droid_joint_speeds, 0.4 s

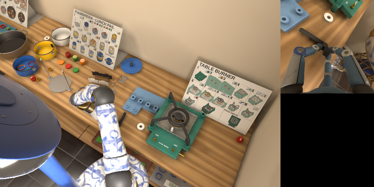R joints -43 56 28 94 -51 86 -101, 348 269 910, 23 -70 -67, -95 -30 -1, 10, tips 0 -23 146, 6 6 144, -5 6 143. Torso joints 585. Base. Camera -102 -197 2079, 49 31 -81, 54 -84 1

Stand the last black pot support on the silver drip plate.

[0.42, -0.37, 0.19, 0.54, -0.06, -0.90, 0.09, 0.95, 0.000, 0.000, 0.000, 0.000, 0.000, 0.000, 0.000, 0.000, 0.000, 0.000, 0.000, 0.000, 0.000]
